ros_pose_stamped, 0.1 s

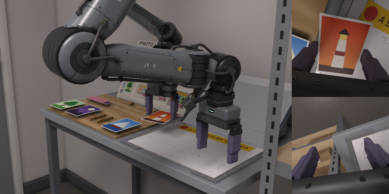R 175 -260 103, 0 0 -100, 0 100 0, 94. L 299 132 68, 0 0 -100, 39 -92 0, 89. Base. Camera -454 -856 478, 55 79 -27, 82 -57 0
right_pose: {position: {x: 0.1747, y: -0.2604, z: 0.1035}, orientation: {x: 0.002, y: -1.000, z: -0.001, w: 0.001}}
right_gripper: {position: 0.0940}
left_pose: {position: {x: 0.2991, y: 0.1322, z: 0.0684}, orientation: {x: -0.980, y: -0.197, z: 0.002, w: 0.000}}
left_gripper: {position: 0.0888}
base: {forward: 0.0000, left: 0.0000, turn_left: 0.000}

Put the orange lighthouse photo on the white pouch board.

right_pose: {position: {x: 0.1747, y: -0.2599, z: 0.1035}, orientation: {x: 0.002, y: -1.000, z: -0.001, w: 0.001}}
left_pose: {position: {x: 0.3056, y: 0.1201, z: 0.0679}, orientation: {x: -0.993, y: -0.119, z: 0.002, w: 0.001}}
left_gripper: {position: 0.0878}
base: {forward: 0.0000, left: 0.0001, turn_left: 0.000}
